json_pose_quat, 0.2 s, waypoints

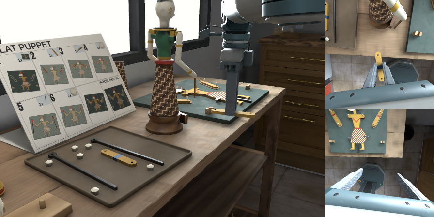R 416 -111 286, 0 0 -100, 0 -100 0, 128. L 374 416 96, 0 0 -100, 33 -94 0, 20. Base. Camera -19 1161 365, 62 -73 -31, -76 -65 0
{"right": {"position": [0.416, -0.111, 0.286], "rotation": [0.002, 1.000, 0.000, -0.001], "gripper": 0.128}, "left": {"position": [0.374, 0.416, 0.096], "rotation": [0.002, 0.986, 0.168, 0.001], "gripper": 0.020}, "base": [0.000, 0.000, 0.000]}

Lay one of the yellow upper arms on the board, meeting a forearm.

{"right": {"position": [0.417, -0.113, 0.287], "rotation": [0.001, 1.000, 0.000, 0.000]}, "left": {"position": [0.374, 0.415, 0.097], "rotation": [0.003, 0.986, 0.170, 0.002], "gripper": 0.000}, "base": [0.002, -0.059, 0.000]}
